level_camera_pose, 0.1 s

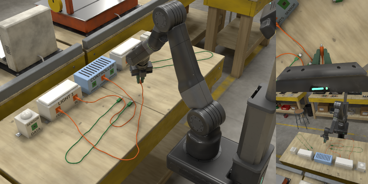R -13 1042 1471, -7 97 25, 97 0 26, 11. Base. Camera 1987, -1 61 80, 100 2 0
R497761618493597525597500526011 B500500500

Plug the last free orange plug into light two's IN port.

R496760631490597524592500540000
